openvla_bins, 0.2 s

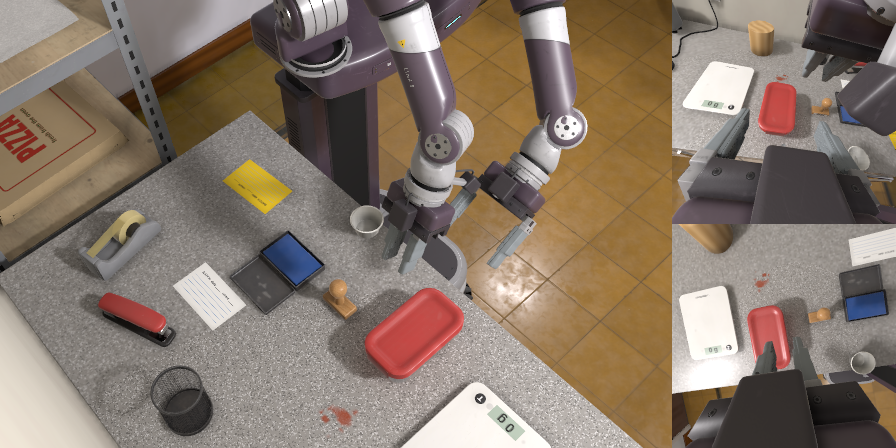R 98 52 1210, -24 77 58, -65 -57 49, 26. L 215 26 1239, -61 78 14, -65 -59 47, 94. Camera 1233, -6 -58 -82

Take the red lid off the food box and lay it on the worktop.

129 135 137 128 128 128 72 129 135 138 128 128 128 255
